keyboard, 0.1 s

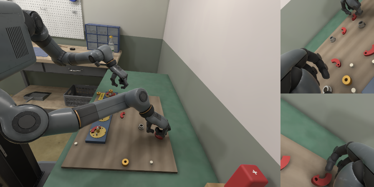R 127 482 460, 2 100 -1, 99 -2 -16, 16, tips 17 24 107, 26 68 109, 6 44 75, -13 40 67. L -88 404 742, 0 100 0, -97 0 25, 12, tips 17 -26 107, 26 -66 109, 6 -44 74, -13 -41 66. Base. Camera 512, 5 51 86, 100 -10 0

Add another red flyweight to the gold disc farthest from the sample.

R> f1 x3 thumb 0 3 0 index 0 -2 0
